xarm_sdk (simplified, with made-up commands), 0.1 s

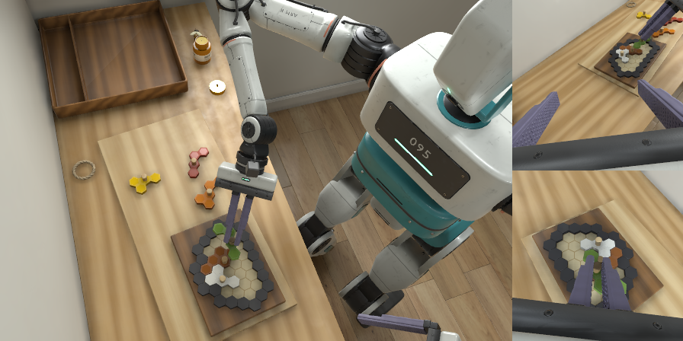R 464 -142 103, 54 43 -72, 62 -78 0, 13. L 449 207 239, 45 -66 -60, -84 -54 -4, 128. Base. Camera 714 142 1083, -36 -35 -87, -79 60 8
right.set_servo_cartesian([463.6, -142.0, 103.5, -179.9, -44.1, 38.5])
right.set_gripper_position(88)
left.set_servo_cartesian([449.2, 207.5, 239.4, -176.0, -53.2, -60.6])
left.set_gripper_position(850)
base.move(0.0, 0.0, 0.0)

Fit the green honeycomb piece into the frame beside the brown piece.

right.set_servo_cartesian([453.6, -125.5, 100.5, -179.9, -44.1, 47.0])
right.set_gripper_position(1)
left.set_servo_cartesian([449.2, 207.6, 239.2, -176.0, -53.2, -60.6])
base.move(-0.3, 0.0, 0.0)
